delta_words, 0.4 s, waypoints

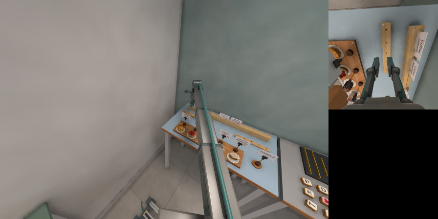R 281 644 887, 0 100 0, 62 0 78, 20. Base. Camera 795, 0 62 78, 100 0 0

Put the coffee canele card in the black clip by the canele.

R right 62 down 25 away 109 tipaway 0 B500500500
